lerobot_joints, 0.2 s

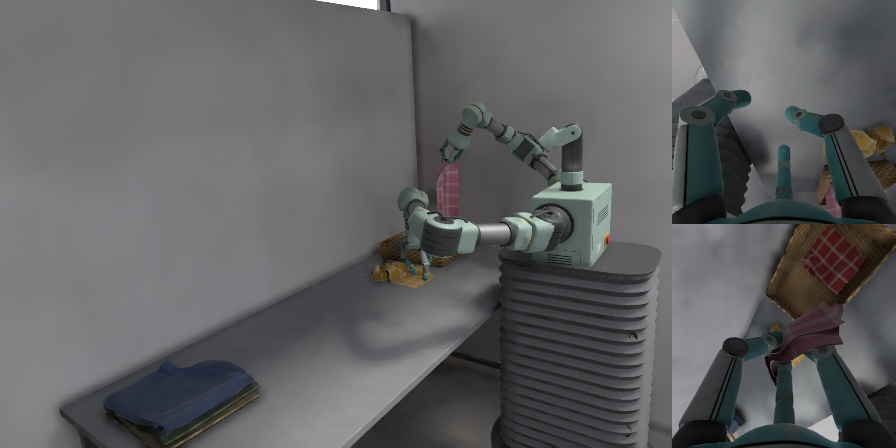R joints 120 38 -75 85 -140 128 0, 579 -245 1218, 55 0 -84, -84 0 -55, 0, tips 0 -9 146, 3 5 147, -7 5 143. L joints 109 68 -95 119 -112 112 40, 403 323 950, 3 -10 -99, 91 42 -1, 63, tips 0 10 147, 43 -25 147, -50 -29 147. Torso joints 269. Base. Camera -371 1634 1492, 63 -74 -24, -78 -63 -8
{"right_j1.pos": 119.9, "right_j2.pos": 38.3, "right_j3.pos": -74.8, "right_j4.pos": 84.8, "right_j5.pos": -139.9, "right_j6.pos": 128.4, "right_j7.pos": -0.4, "right_grip.pos": 0, "right_thumb_x.pos": 0.0, "right_thumb_y.pos": -8.7, "right_thumb_z.pos": 145.6, "right_index_x.pos": 2.7, "right_index_y.pos": 5.1, "right_index_z.pos": 146.5, "right_middle_x.pos": -6.6, "right_middle_y.pos": 4.9, "right_middle_z.pos": 143.4, "left_j1.pos": 109.2, "left_j2.pos": 67.8, "left_j3.pos": -95.4, "left_j4.pos": 119.1, "left_j5.pos": -112.2, "left_j6.pos": 111.7, "left_j7.pos": 40.2, "left_grip.pos": 44, "left_thumb_x.pos": 0.0, "left_thumb_y.pos": 9.8, "left_thumb_z.pos": 147.0, "left_index_x.pos": 43.0, "left_index_y.pos": -25.0, "left_index_z.pos": 147.0, "left_middle_x.pos": -50.5, "left_middle_y.pos": -29.0, "left_middle_z.pos": 146.5, "t1.pos": 268.8, "forward.pos": 0.0, "left.pos": 0.0, "turn_left.pos": 0.0}

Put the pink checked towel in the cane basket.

{"right_j1.pos": 119.3, "right_j2.pos": 39.3, "right_j3.pos": -74.6, "right_j4.pos": 87.5, "right_j5.pos": -139.8, "right_j6.pos": 128.7, "right_j7.pos": 1.0, "right_grip.pos": 31, "right_thumb_x.pos": 0.0, "right_thumb_y.pos": 22.5, "right_thumb_z.pos": 122.0, "right_index_x.pos": -33.4, "right_index_y.pos": -18.7, "right_index_z.pos": 105.3, "right_middle_x.pos": 25.4, "right_middle_y.pos": -14.5, "right_middle_z.pos": 111.5, "left_j1.pos": 109.2, "left_j2.pos": 67.8, "left_j3.pos": -95.4, "left_j4.pos": 119.1, "left_j5.pos": -112.2, "left_j6.pos": 111.7, "left_j7.pos": 40.2, "left_grip.pos": 44, "left_thumb_x.pos": 0.0, "left_thumb_y.pos": 9.8, "left_thumb_z.pos": 147.0, "left_index_x.pos": 43.2, "left_index_y.pos": -25.0, "left_index_z.pos": 146.9, "left_middle_x.pos": -50.5, "left_middle_y.pos": -29.4, "left_middle_z.pos": 146.4, "t1.pos": 268.8, "forward.pos": 0.0, "left.pos": -0.1, "turn_left.pos": 0.0}
